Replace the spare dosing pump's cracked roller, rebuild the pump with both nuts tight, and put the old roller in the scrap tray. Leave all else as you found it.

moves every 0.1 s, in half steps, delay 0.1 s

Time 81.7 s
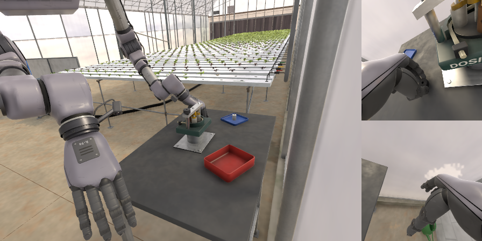C524 R463570316500600500556500417096t515488623i526605624m505606625r484606622l460602603e382505380 L513600458500600500400500508018t515470624i522436625m505437624r488457556l472460551e436512510

hold
Lt500501500i500499500m500499500
Li500499500m500499500
Lt500503500i500497500m500497500
L502498499t500506500i501494500m500493500r500501503l500501502
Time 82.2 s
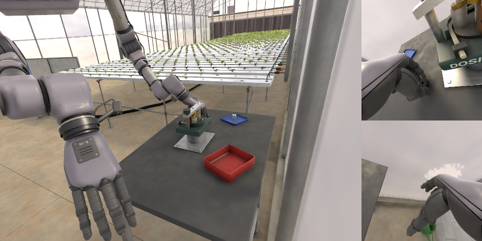C524 R463570316500600500556500417096t515488623i526605624m505606625r484606622l460602603e382505380 L513600458500600500400500508022t515472624i522434625m505435625r488457556l472460551e436512510

L502486499r500501505l501502505
L500472500t500503500r500501505l501503506
L499456503i500499500r500501505l500501505
L500442500r500501505l500500504
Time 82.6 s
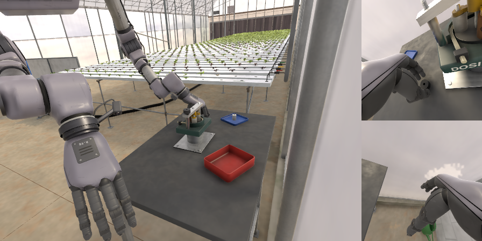C524 R463570316500600500556500417096t515488623i526605624m505606625r484606622l460602603e382505380 L513597458500600500400500508034t515478624i523429625m505429625r488458560l473462555e436511511

L500426500502504499500r500502504
L501416497502512499500r500501503
L499410491500536500500
L496408481500560500500
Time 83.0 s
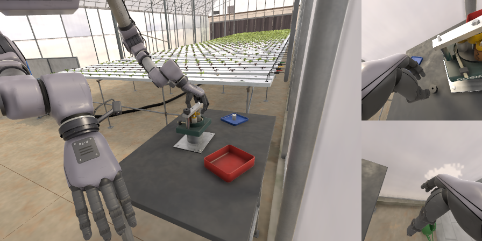C524 R463570316500600500556500417096t515488623i526605624m505606625r484606622l460602603e382505380 L513582458500600500401500511034t515478624i523428625m505428625r489460565l473462559e439505520

L492416470500576500500
L488426456499578503500
L487438450499550503500
L488454452498518501500
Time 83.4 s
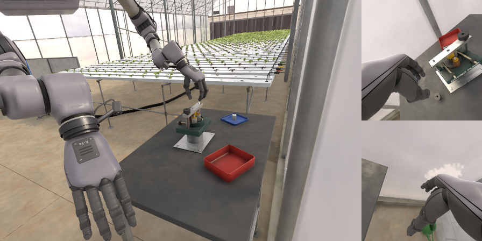C524 R463570316500600500556500417096t515488623i526605624m505606625r484606622l460602603e382505380 L511564452500600500418500558034t515478624i523428625m505428625r489460566l473462559e457485534

L485466451498532501500
L489472453500562500500
L492474456500582500500
L488480456500584500500
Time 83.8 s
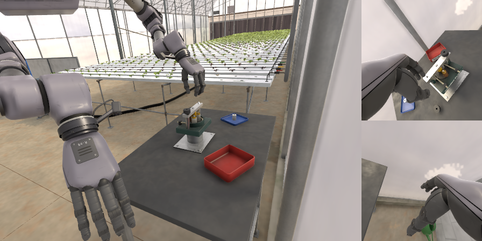C524 R463570316500600500556500417096t515488623i526605624m505606625r484606622l460602603e382505380 L508555442500600500439500579034t515478624i523428625m505428625r489460566l473462559e467480533

L488484456500584500500
L491488457500582500500
L492492456500576500500
L490492448499578503500
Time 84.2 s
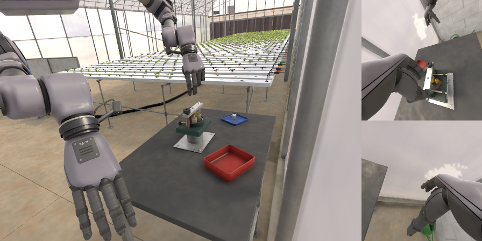C524 R463570316500600500556500417096t515488623i526605624m505606625r484606622l460602603e382505380 L506552433501600501494499600034t515478624i523428625m505428625r489460566l473462559e482472528

L484496437499582503500
L481502432498584501500
L481516437501578502500
L485528444501572502500
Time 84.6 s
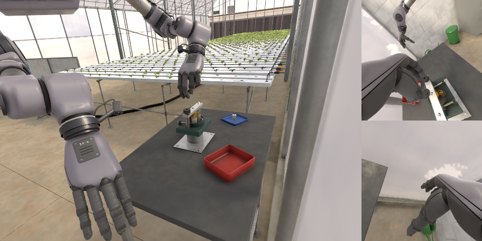C524 R463570316500600500556500417096t515488623i526605624m505606625r484606622l460602603e382505380 L503552421501600500551500586034t515478624i523428625m505428625r489460566l473462559e479493511

L490538459501568502500
L494544482502562499500
L498540497502550499500
L500532500502538499500
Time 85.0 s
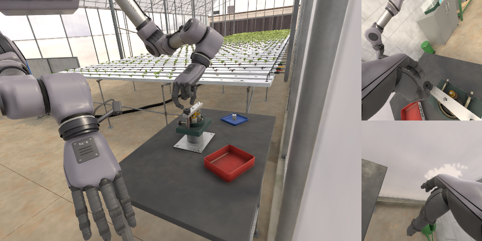C524 R463570316500600500556500417096t515488623i526605624m505606625r484606622l460602603e382505380 L500558412500600499584501555034t515478624i523428625m505428625r489460566l473462559e472510483

L502518499502522499500
hold
hold
L498500501500500500500
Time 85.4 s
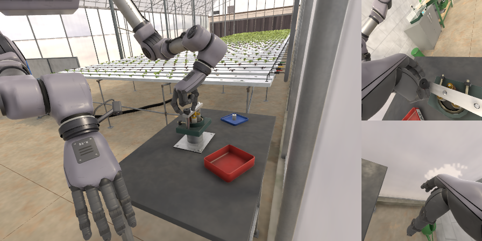C524 R463570316500600500556500417096t515488623i526605624m505606625r484606622l460602603e382505380 L500563412500600500594500534034t515478624i523428625m505428625r489460566l473462559e470512475

hold
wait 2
Lt500498500i500502500m500502500
Lt500495500i499506500m500505500
Lt500492500i499509500m500508500
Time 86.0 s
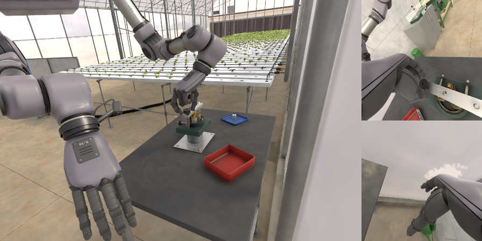C524 R463570316500600500556500417096t515488623i526605624m505606625r484606622l460602603e382505380 L500563412500600500594500534032t515477624i523429625m505429625r489460566l473462559e470512475

Li500504500
Lt500495499m500501500r500500499
L500502500501492502500t501486496i500504498m500502498r500500497l500500498
L500502500500454500500t502483494i500506497m500504497
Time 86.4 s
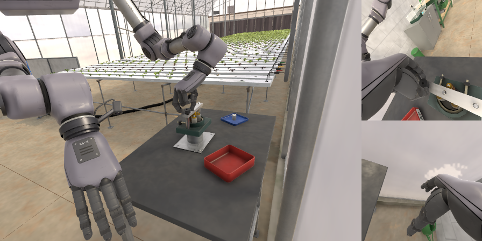C524 R463570316500600500556500417096t515488623i526605624m505606625r484606622l460602603e382505380 L500563412500600500594500534022t515473624i522435625m505435625r489460566l473462559e470512475

L500502500500412500500t502481493i499507497m500506497r500500497l500500497
L497500499498392501500t502480493i499508497m500507497r500500497
L497498499498394501500t503479492i499510497m500508497l500500498
L497498499497430499500r500500497l500500498
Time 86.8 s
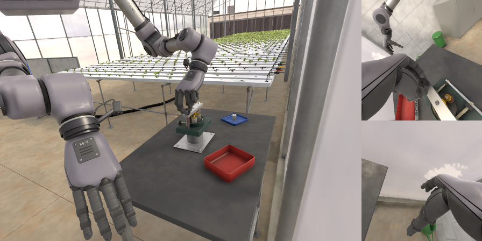C524 R463570316500600500556500417096t515488623i526605624m505606625r484606622l460602603e382505380 L501563412500600501565499576018t515469623i522436624m505436623r489460562l473462556e469510491

L498498497t504477492i499512497m500511497r500499497l500500498
Li499512497l500499498
Lt504476492m500511496r500499497l500499498
Lt503481494i499509497m500508497
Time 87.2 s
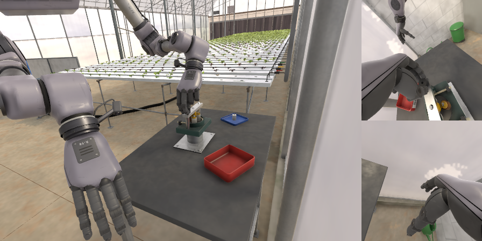C524 R463570316500600500556500417096t515488623i526605624m505606625r484606622l460602603e382505380 L500563412500600500539500592018t515470623i522437624m505437624r488459558l473462554e466509499

L498500497t501493498i500503499m500502499r500501500l500501500
L499500494t500500499i500499500m500499500r500501502l500501501
L498500492
L497500490t500499500i500498500m500498500l500500501
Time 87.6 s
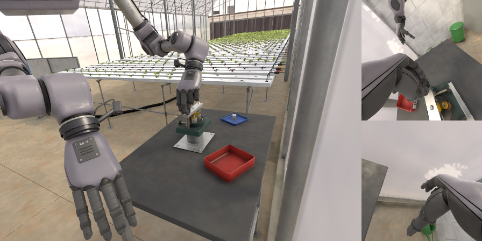C524 R463570316500600500556500417096t515488623i526605624m505606625r484606622l460602603e382505380 L500563412500600500539500592021t514473624i522437624m505436624r488459558l473462554e465509498

L497500490t500498500i500498500m500498500
L495500491t500499499i500496500m500496500
L482502492t501501499i501494500m500495500r500500502l500500502
L468502489i500495501m500495501r500500504l500500503
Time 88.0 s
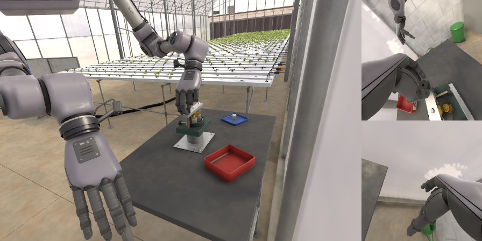C524 R463570316500600500556500417096t515488623i526605624m505606625r484606622l460602603e382505380 L499563411500600500539500592030t514478624i522434624m505433624r489459559l473462554e465510497

L465502476t502498500i500496501r500500505l500500504
L476500463m500498501r500500505
L498498457t501494500l500500502
L518500464500500500500t499492500
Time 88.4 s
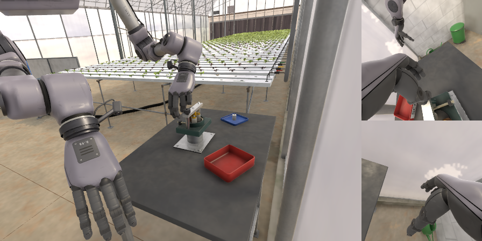C524 R463571316500600500556500417096t515488623i526605624m505606625r484606622l460602603e382505380 L493563406500600500539500592038t517482624i523429625m505429625r489460565l473462558e458514493

L536498483
L543500502t495499500
L538500524
L526502540t496507501
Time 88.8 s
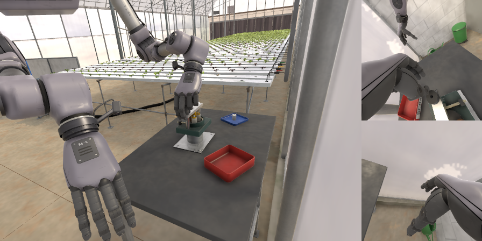C524 R463570316500600500556500417096t515488623i526605624m505606625r484606622l460602603e382505380 L500563402500600500539500592026t516469623i523429625m505429625r489460566l473462559e461514487

L503504545t498510502
L480504537t500512502
L463504520t503510501
L459502501t505505501
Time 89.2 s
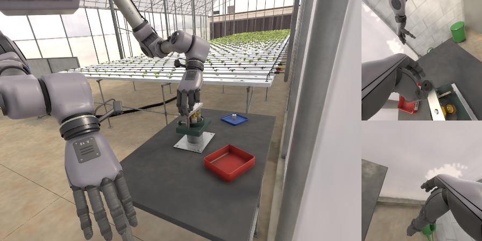C524 R464570316500600500556500417096t515488623i526605624m505606625r484606622l460602603e382505380 L500563410500600500539500592036t510480625i523429625m505429625r489460566l473462559e465510495

L464502479t506501500
L475502466t505497500
L497500460t503493500
L519498465t501492499
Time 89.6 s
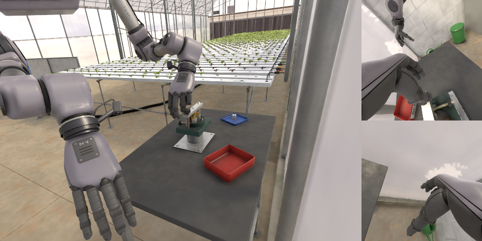C524 R463571316500600500556500417096t515488623i526605624m505606625r484606622l460602603e382505380 L494564407500600500539500592043t517487625i523429625m505429625r489460566l473462559e458514492

L537498480t498491499
L546498499t495494499
L542500524t493501500
L525502543t492506501
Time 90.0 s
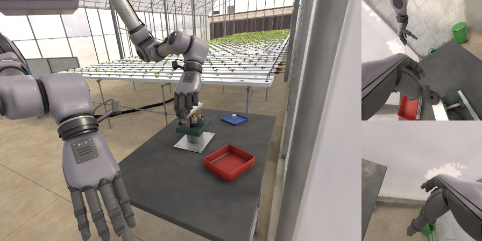C524 R463570316500600500556500417096t515488623i526605624m505606625r484606622l460602603e381505380 L500563402500600500538500592025t520469623i523429625m505429625r489460566l473462559e461514487

L501504546t494511502
L481506539t497515503
L464506521t502514502
L456504505t506508501
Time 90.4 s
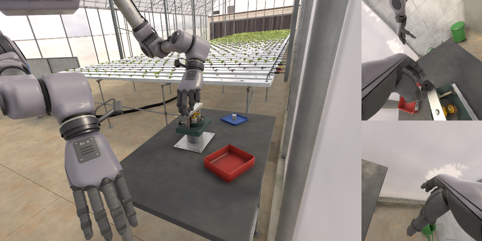C524 R464570316500600500556500417096t515488623i526605624m505606625r484606622l460602603e382505380 L500563410500600500539500592036t508479624i523429625m505429625r489460566l473462559e465510495

L464500482t507502501
L475500466t506497500
L499500459t504495500
L519500465t501491499
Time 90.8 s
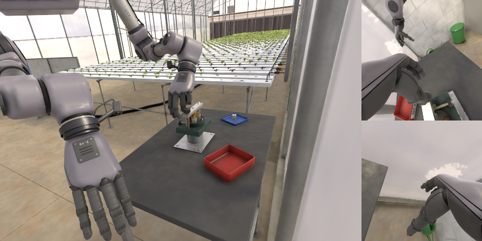C524 R463571316500600500556500417096t515488623i526605624m505606625r484606622l460602603e382505380 L493563406500600500539500592044t517488625i523429625m505429625r489460566l473462559e458514493

L535498481t497490499
L546498499t495493500
L542500524t493500500
L528502544t492506501
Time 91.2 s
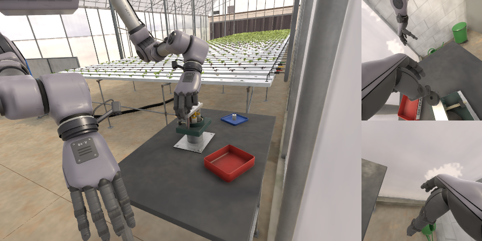C524 R463570316500600500556500417096t515488623i526605624m505606625r484606622l460602603e381505380 L500563402500600500538500592026t520469623i523429625m505429625r489460566l473462559e461514487

L502504547t493511502
L485506541t496516503
L484504532t501515502
L493500523t505509501
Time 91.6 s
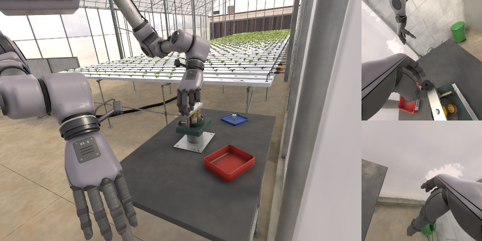C524 R464570316500600500556500417096t515488623i526605624m505606625r484606622l460602603e382505380 L501563410500600500539500592035t509479624i523429625m505429625r489460566l473462559e465510495

L503498512t504502500
Lt503497500
Lt502495500
hold
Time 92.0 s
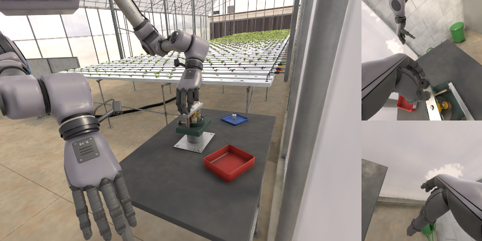C524 R463570316500600500556500417096t515488623i526605624m505606625r484606622l460602603e382505380 L500563412500600500539500592038t514482625i523429625m505429625r489460566l473462559e466508499

hold
L498502492
L492502486
L478502487
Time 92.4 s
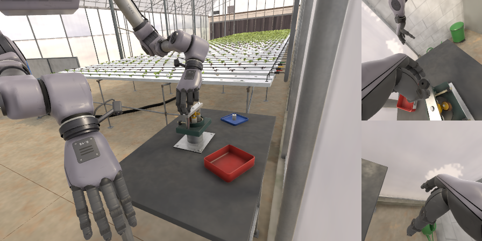C524 R463570316500600500556500417096t515488623i526605624m505606625r484606622l460602603e382505380 L500563411500600500539500592035t515479625i523429625m505429625r489460566l473462559e465509498

L469500491
L466500478
L474500464t502494499
L496500458t501492499
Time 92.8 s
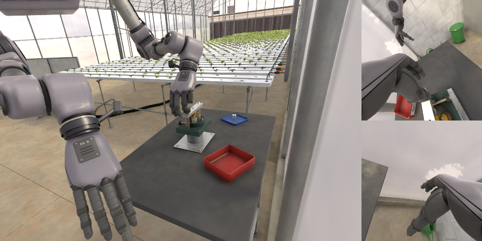C524 R463571317500600500556500417096t515488623i526605624m505606625r484606622l460602603e382505380 L494563408500600501539499592040t515484625i523429625m505429625r489460566l473462559e460512495

L519500465t499491498
L538498482t497494499
L545498501
L538500524t496503501
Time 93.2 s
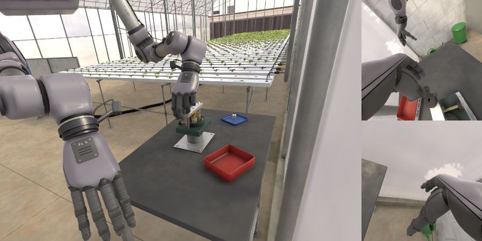C524 R463570316500600500556500417096t515488623i526605624m505606625r484606622l460602603e382505380 L498563402500600500539500592027t518471623i523429625m505429625r489460566l473462559e460515487

L524502541t496507501
L500502544t498510502
L483502538t500512502
L482502529t504510501
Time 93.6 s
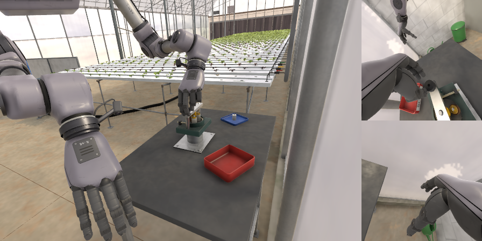C524 R464570316500600500556500417096t515488623i526605624m505606625r484606622l460602603e382505380 L502562408500600500539500592032t510475624i523429625m505429625r489460566l473462559e465511493

L494500522500504500500t505505501
L504498511500530500500t503501500
L504498502500560500500t501498500
L501500497500574500500t501496500
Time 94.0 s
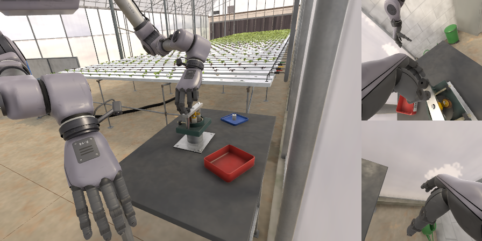C524 R463571316500600500556500417096t515488623i526605624m505606625r484606622l460602603e382505380 L500562412500600500552500585038t515482625i523429625m505429625r489460566l473462559e467508497

L499500498501578502500t500497500
L500500500501578502500
L502498499501572502500
L499498498501548502500
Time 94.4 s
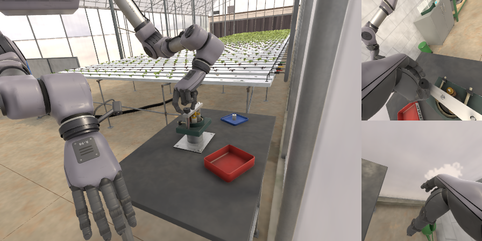C524 R463570316500600500556500417096t515488623i526605624m505606625r484606622l460602603e382505380 L500562412500600500589500545035t515479625i523429625m505429625r489460566l473462559e471511482

hold
hold
hold
Lt500498500i500502500m500501500
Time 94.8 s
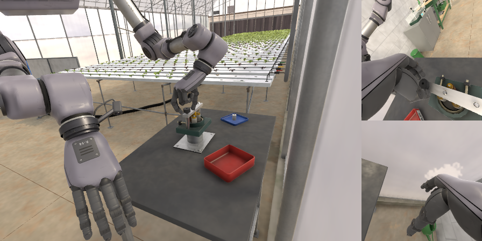C524 R463570316500600500556500417096t515488623i526605624m505606625r484606622l460602603e382505380 L500562412499600500595500532035t515479624i523429625m505429625r489460566l473462559e471512475

Lt500494500i499505500m500505500
Lt500491500i499509500m500508500
Li499505500m500510500
Lt500498500i499506500m500505500
L500502500500492500500i500501500m500499500
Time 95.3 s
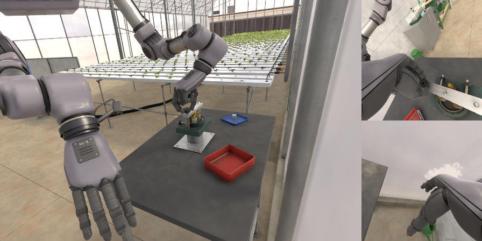C524 R463570316500600500556500417096t515488623i526605624m505606625r484606622l460602603e382505380 L500562412500600500595500532022t515473625i522436626m505436625r489460566l473462559e471512475

L500502500499458498500t501490497i500505498m500502498r500500499
L501500502499422498500t502482494i499508497m500506497r500500497l500500497
L499500503500402500500t502479494i499510497m500508497
L500498500500398500500t503480493i499512496m500509496r500500497
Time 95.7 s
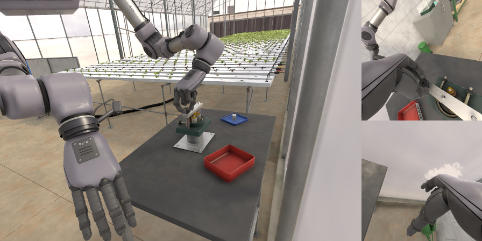C524 R463570316500600500556500417096t515488623i526605624m505606625r484606622l460602603e382505380 L501562412501600500582499558019t514471624i522436625m505437625r489460565l473462558e471510484

L500496500498396501500r500500497l500500498
L498496501497396499500t504481494l500500498
L500496500499396498500r500500497l500500498
L499494498499398498500
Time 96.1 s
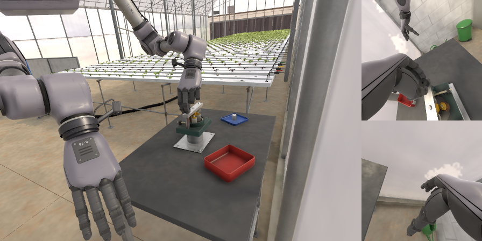C524 R463570316500600500556500417096t515488623i526605624m505606625r484606622l460602603e382505380 L500562412499600501520499598018t514470624i522436625m505437624r489459561l473462555e463509502

L499494498499396498500r500499497l500499498
L500494500499398498500
L500494500501396497500
L500496500501398497500i499513496r500499498l500499498
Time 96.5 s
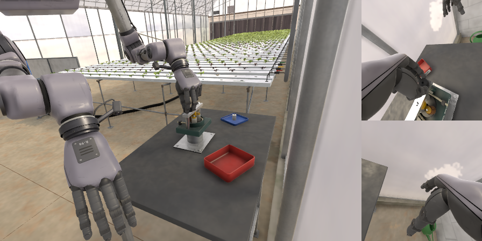C524 R463570316500600500556500417096t515488623i526605624m505606625r484606622l460602603e382505380 L500562412499600500448500585018t514470624i522436625m505437624r488459558l473461553e440517498

L500494500502398499500
L500494500502396499500
L500496500503396498500
L500496500503398498500
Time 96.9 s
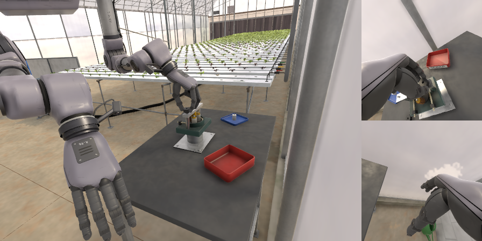C524 R463570316500600500556500417096t515488623i526605624m505606625r484606622l460602603e382505380 L500562412499600499404499527018t515469624i522435626m505437624r488458556l472460551e422521479

L499496498502398499500
L500498500502404499500
L500498500503438501500
L500500500503476501500
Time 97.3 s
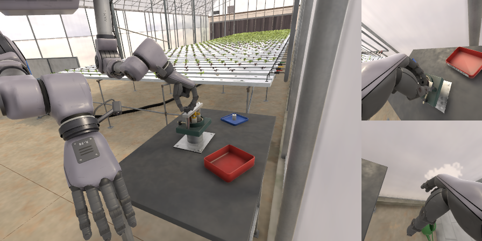C524 R463570316500600500556500417096t515488623i526605624m505606625r484606622l460602603e382505380 L500562412500600499410500456018t516470624i522436625m505437624r488458556l472460551e422521461

hold
hold
hold
hold
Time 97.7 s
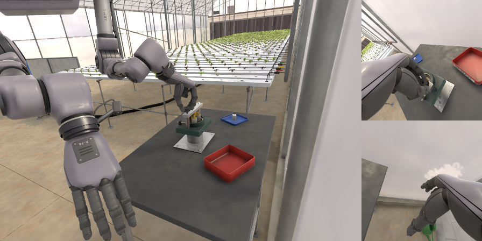C524 R463570316500600500556500417096t515488623i526605624m505606625r484606622l460602603e382505380 L500561412500600500415500447018t516470624i522436625m505437624r488458556l472460551e423521458

L500494500500522500500
L499486498500546500500t501482494m500508497r500499500l500499500
L495480496500560500500
L493478488500564500500
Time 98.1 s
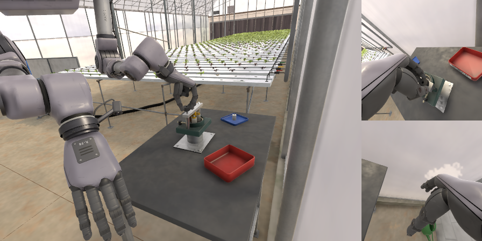C524 R463570316500600500556500417096t515488623i526605624m505606625r484606622l460602603e382505380 L500560412500600500408500461018t516470624i522436625m505437624r488458556l472460551e421522461

L487490475500570500500
L482504466500576500500
L479516461500560500500
L479526461498542501500
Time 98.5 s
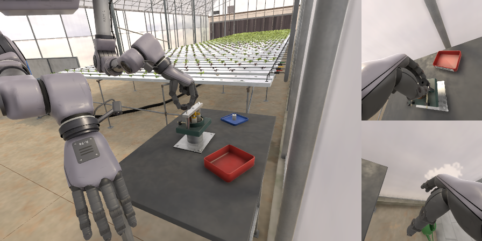C524 R463570316500600500556500417096t515488623i526605624m505606625r484606622l460602603e382505380 L498558408500600501400500504018t515470624i522436625m505437624r488457556l472459551e417521467

L479538457498538501500
L477548458498544501500
L477560458497540499500
L479570461497528499500
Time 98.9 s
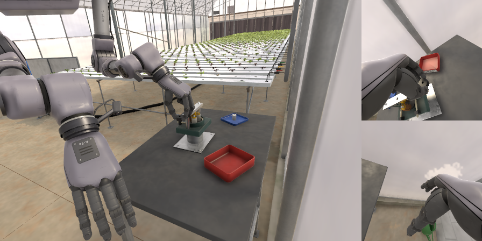C524 R463570316500600500556500417096t515488623i526605624m505606625r484606622l460602603e382505380 L493566398500600501409499542018t515470624i522436625m505437624r488457556l472459551e415521467

L482572466500518500500
L486574473500516500500
L490574483498522501500
L493578488498530501500
